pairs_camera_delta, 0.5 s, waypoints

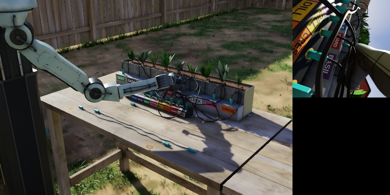R 217 -58 1858, 83 23 50, -38 -41 83, 0, tips 19 41 129, 24 66 133, 8 54 76, -13 52 68. Base. Camera 760, -3 -92 -38

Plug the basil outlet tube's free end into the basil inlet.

position x=-1 y=+28 z=+11 rotation rx=-0.4 ry=-0.2 rz=+0.4 thumb thumb_x=+7 thumb_y=+28 thumb_z=-18 index index_x=+7 index_y=-27 index_z=-22 middle middle_x=+0 middle_y=+0 middle_z=+0 ring ring_x=+0 ring_y=+0 ring_z=+0 | base forward=+0 left=+0 turn_left=+0.0
